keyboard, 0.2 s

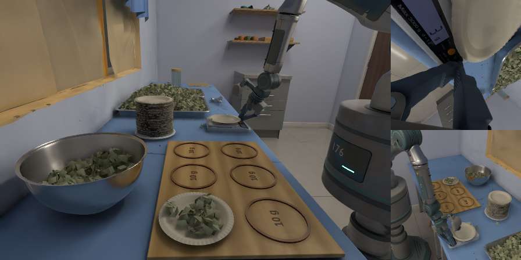R 242 307 1069, -31 82 48, -63 -55 54, 0. Base. Camera 342, 1 33 94, 100 -3 0

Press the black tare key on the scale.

-
